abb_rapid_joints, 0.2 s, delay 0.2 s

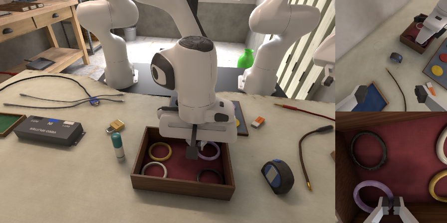R joints 28 30 9 115 -5 28 48, 558 27 47, 8 11 -99, -13 -98 -12, 7. L joints 0 -18 0 150 65 31 73, 539 334 248, 50 -47 -73, -77 -63 -13, 80. Camera 903 -24 444, -77 -7 -63, -10 100 1
T_ROB_R: MoveAbsJ [28.4,29.9,9.2,115.3,-5.1,27.7,48.2], vmax, fine, tool0;
T_ROB_R: g_MoveTo 7.1;
T_ROB_L: MoveAbsJ [0.0,-18.3,-0.3,150.0,65.4,30.9,72.9], vmax, fine, tool0;
T_ROB_L: g_MoveTo 80.0;

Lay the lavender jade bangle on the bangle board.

T_ROB_R: MoveAbsJ [32.1,18.9,10.0,126.2,-6.0,20.7,53.8], vmax, fine, tool0;
T_ROB_R: g_MoveTo 4.4;
T_ROB_L: MoveAbsJ [0.1,-18.2,-0.3,149.9,65.4,30.8,73.0], vmax, fine, tool0;
